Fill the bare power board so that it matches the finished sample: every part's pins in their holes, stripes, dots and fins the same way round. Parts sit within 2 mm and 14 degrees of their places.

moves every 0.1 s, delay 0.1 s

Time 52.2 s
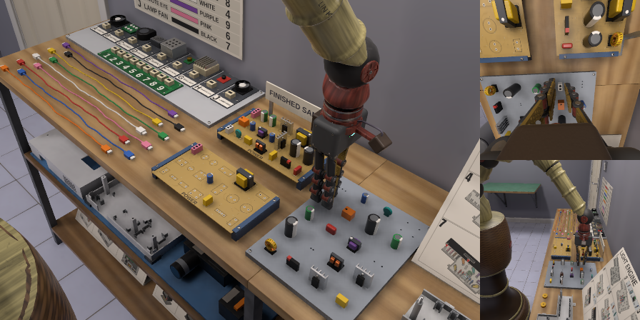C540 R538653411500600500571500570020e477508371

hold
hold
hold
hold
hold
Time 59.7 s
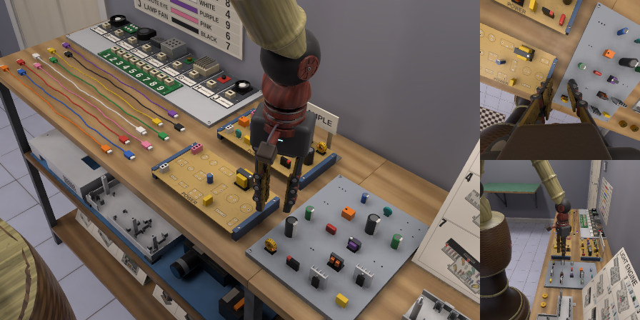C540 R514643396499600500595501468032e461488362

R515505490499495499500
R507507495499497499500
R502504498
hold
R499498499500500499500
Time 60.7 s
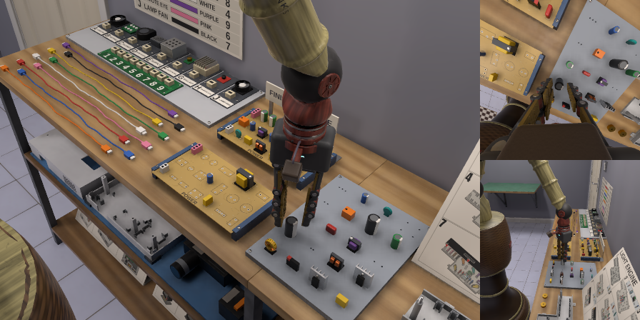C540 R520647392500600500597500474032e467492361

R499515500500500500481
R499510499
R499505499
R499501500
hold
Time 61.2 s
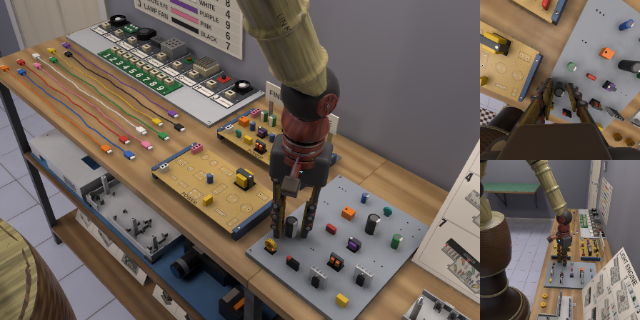C540 R520654392499600500597501474031e470497363

hold
Re504499503
hold
hold
R499499499500500500490
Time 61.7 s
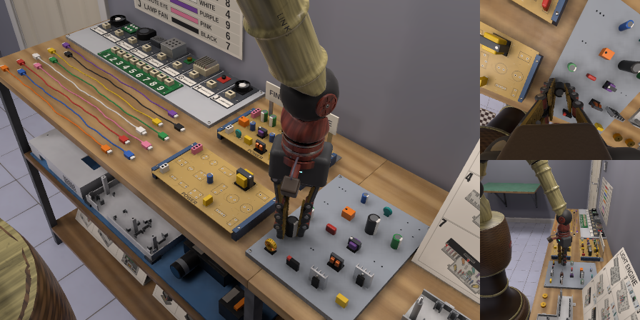C540 R520654392500600500597500474020e470497363

hold
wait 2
R498498500
hold
R497498500
R497498500
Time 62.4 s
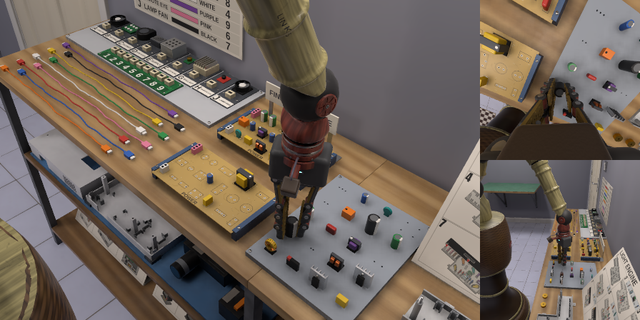C540 R520654392500600500597500474020e470497363

hold
hold
R499490500
R497482501
R490474507
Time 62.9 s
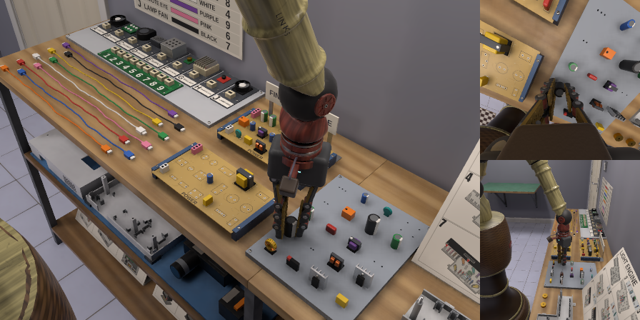C540 R519654392499600500597500474020e470497363

R480473514
R467478524
R459486530500500500500
R457494531
R461498528
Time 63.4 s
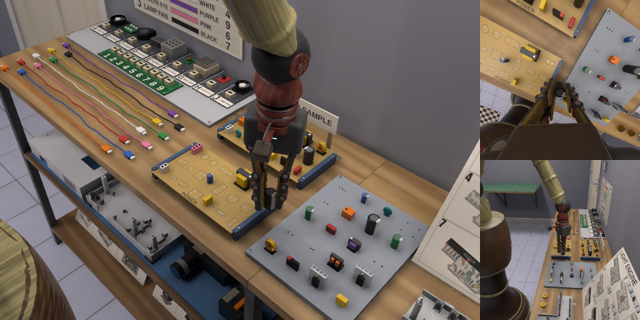C540 R508643401500600500597500474020e459488365

R467502522
R475505517
R486508510
R495509503
R499505499
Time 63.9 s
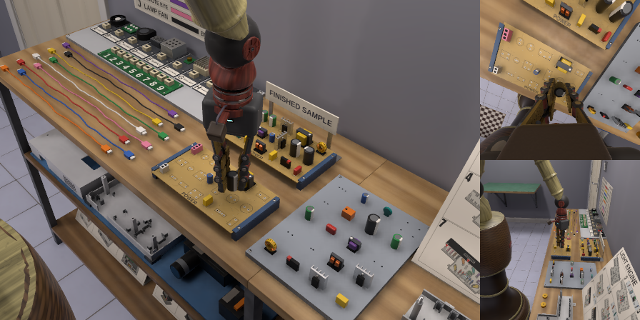C540 R493645412500600500597500474020e452488372

R500501498
hold
hold
hold
hold
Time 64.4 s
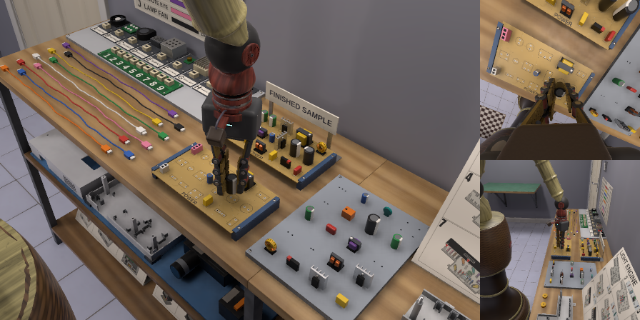C540 R493647412500600500597500474020e453489373

hold
R501499499
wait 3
R500499499
R500502499
R500504499
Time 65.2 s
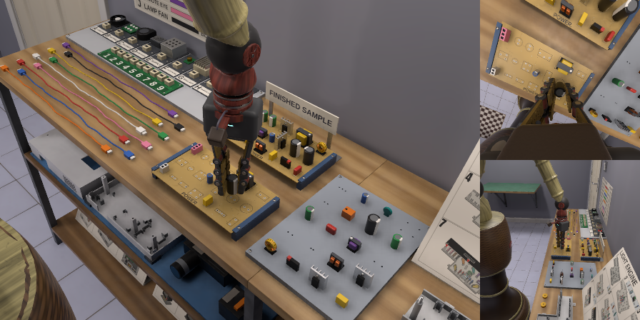C540 R494647412500600500597500474020e453489373

R500505499
R500503499
R499503499
R499503499
R499503499
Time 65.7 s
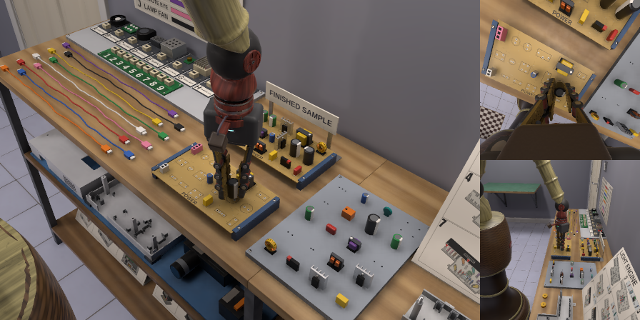C540 R494650412500600500597500474020e454491374

R500502499
R500502499
R500502499
hold
hold
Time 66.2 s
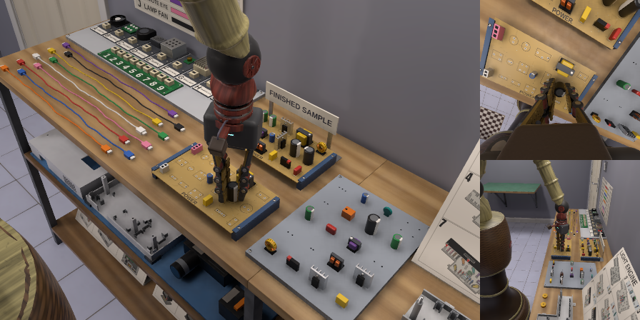C540 R494652412500600500597500474020e455492375

R499499499500500500510
R499499499500500500508
R499498499
hold
hold
hold
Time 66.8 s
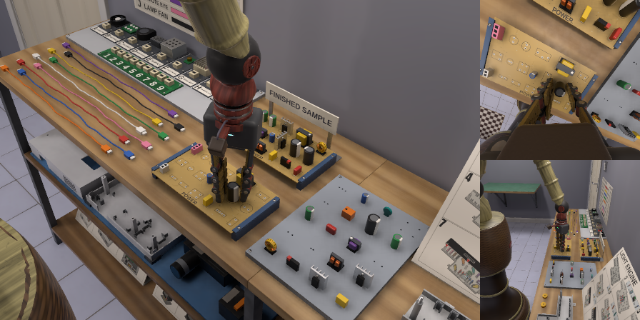C540 R494652412500600500597500474029e455492375

hold
hold
R500491499
R500481499
R500469499
R503462498500499500500
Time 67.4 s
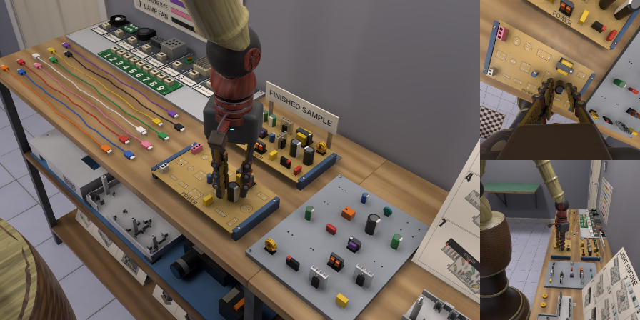C540 R494647412500600500597500474028e454490373

R519465493500492500500
R538474486500484500497
R554487479500478500500
R562495476500476500497
R564499475500476500500
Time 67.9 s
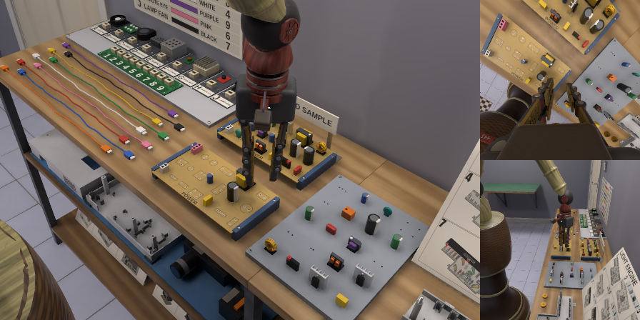C540 R510635406500600500600500497028e455484366

R564499476500476499500
R563499476500476498500
R562500476500475498500
R561502476500476499500
R558506478500477499500
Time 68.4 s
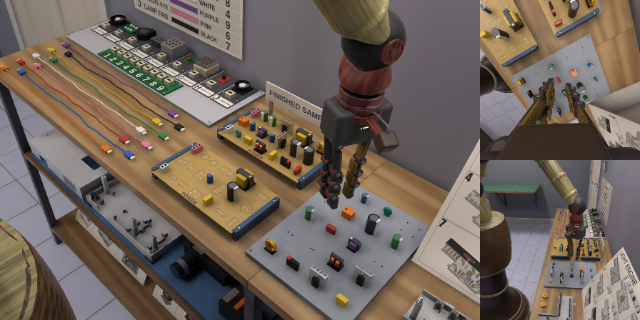C540 R542635393499600501592501539025e472493359

R550511481500480498500
R541516485500482498500
R528519489499486498500
R518521493499488498500
R508518496500492499500
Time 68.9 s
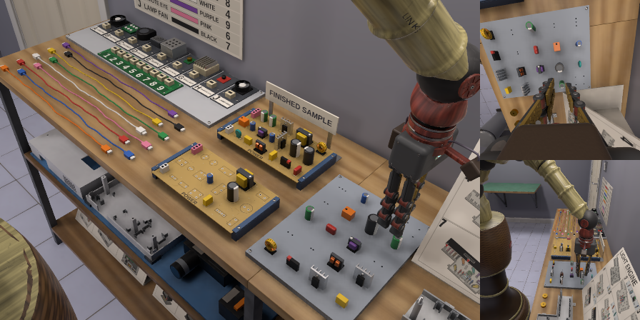C540 R564643385499600500576501565025e486507355

R502513499500495499500
R500505500500497499500
hold
hold
hold
hold
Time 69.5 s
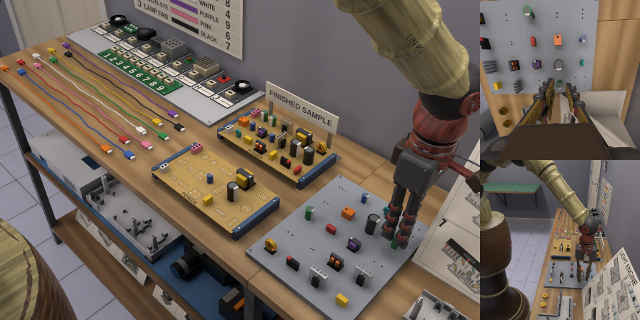C540 R565648384500600500571500571025e489512355

hold
R497498501
hold
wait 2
R499503499
R499507499500500500475
